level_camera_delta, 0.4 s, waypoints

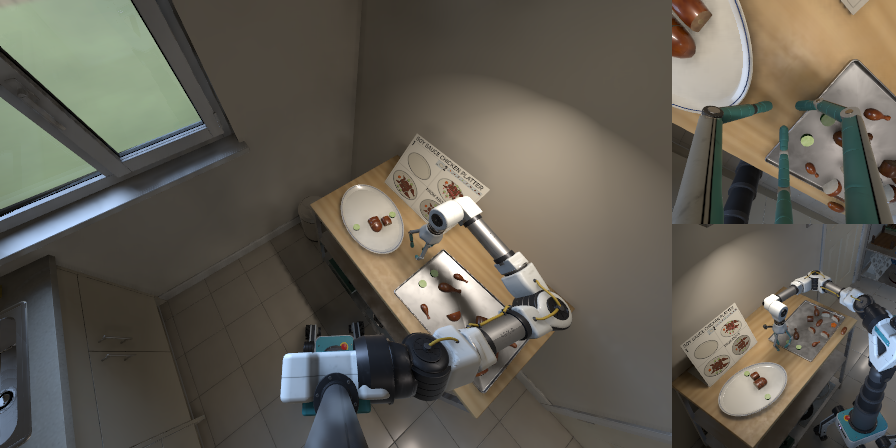R 345 941 391, -1 100 0, 69 1 -73, 41, tips 0 -27 199, 23 13 199, -23 13 199. Base. Camera 1036, -1 87 49, 100 1 0

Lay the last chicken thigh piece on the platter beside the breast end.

R497499500500500500500i500500500m500500500 B570582377
